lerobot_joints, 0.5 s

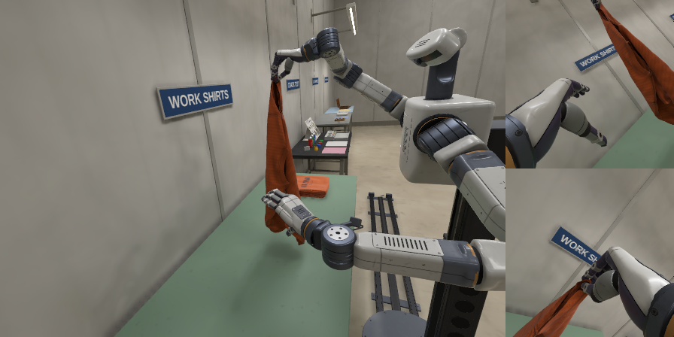R joints 126 2 -79 77 -134 96 -106, 598 71 823, 63 -9 -77, 76 -11 64, 0, tips 15 31 123, 21 45 124, 3 43 124, -12 47 121, -28 88 110. L joints 143 117 -147 104 163 -36 -95, 487 421 433, 67 -47 -58, -47 33 -82, 96, tips 15 12 123, 21 -106 124, 4 -106 125, -13 -107 122, -28 -104 102. Torso joints 899. Base. Camera 286 987 795, 42 -85 -33, -91 -40 -11
{"right_j1.pos": 125.6, "right_j2.pos": 1.6, "right_j3.pos": -79.4, "right_j4.pos": 76.9, "right_j5.pos": -134.4, "right_j6.pos": 95.8, "right_j7.pos": -105.8, "right_grip.pos": 0, "right_thumb_x.pos": 14.6, "right_thumb_y.pos": 31.3, "right_thumb_z.pos": 122.9, "right_index_x.pos": 21.2, "right_index_y.pos": 45.2, "right_index_z.pos": 123.9, "right_middle_x.pos": 3.4, "right_middle_y.pos": 43.0, "right_middle_z.pos": 123.7, "right_ring_x.pos": -12.4, "right_ring_y.pos": 46.9, "right_ring_z.pos": 121.3, "right_little_x.pos": -27.6, "right_little_y.pos": 87.5, "right_little_z.pos": 109.7, "left_j1.pos": 142.7, "left_j2.pos": 116.6, "left_j3.pos": -146.8, "left_j4.pos": 104.0, "left_j5.pos": 163.2, "left_j6.pos": -36.3, "left_j7.pos": -95.0, "left_grip.pos": 100, "left_thumb_x.pos": 15.1, "left_thumb_y.pos": 12.0, "left_thumb_z.pos": 123.1, "left_index_x.pos": 21.1, "left_index_y.pos": -105.7, "left_index_z.pos": 124.2, "left_middle_x.pos": 4.0, "left_middle_y.pos": -106.2, "left_middle_z.pos": 125.3, "left_ring_x.pos": -12.5, "left_ring_y.pos": -106.9, "left_ring_z.pos": 121.5, "left_little_x.pos": -28.1, "left_little_y.pos": -104.4, "left_little_z.pos": 102.2, "t1.pos": 899.3, "forward.pos": 0.0, "left.pos": 0.0, "turn_left.pos": 0.0}

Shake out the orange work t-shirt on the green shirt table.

{"right_j1.pos": 126.5, "right_j2.pos": 0.8, "right_j3.pos": -80.6, "right_j4.pos": 75.9, "right_j5.pos": -133.9, "right_j6.pos": 96.7, "right_j7.pos": -104.9, "right_grip.pos": 0, "right_thumb_x.pos": 18.8, "right_thumb_y.pos": 57.7, "right_thumb_z.pos": 112.2, "right_index_x.pos": 19.1, "right_index_y.pos": 30.3, "right_index_z.pos": 115.7, "right_middle_x.pos": 4.9, "right_middle_y.pos": 37.9, "right_middle_z.pos": 120.8, "right_ring_x.pos": -12.4, "right_ring_y.pos": 47.2, "right_ring_z.pos": 121.1, "right_little_x.pos": -27.2, "right_little_y.pos": 88.8, "right_little_z.pos": 109.7, "left_j1.pos": 142.8, "left_j2.pos": 116.6, "left_j3.pos": -146.9, "left_j4.pos": 104.0, "left_j5.pos": 163.2, "left_j6.pos": -36.4, "left_j7.pos": -95.1, "left_grip.pos": 100, "left_thumb_x.pos": 15.1, "left_thumb_y.pos": 12.0, "left_thumb_z.pos": 123.1, "left_index_x.pos": 21.1, "left_index_y.pos": -105.7, "left_index_z.pos": 124.2, "left_middle_x.pos": 4.0, "left_middle_y.pos": -106.2, "left_middle_z.pos": 125.3, "left_ring_x.pos": -12.5, "left_ring_y.pos": -106.9, "left_ring_z.pos": 121.5, "left_little_x.pos": -28.1, "left_little_y.pos": -104.4, "left_little_z.pos": 102.2, "t1.pos": 899.9, "forward.pos": 0.0, "left.pos": 0.0, "turn_left.pos": 0.0}
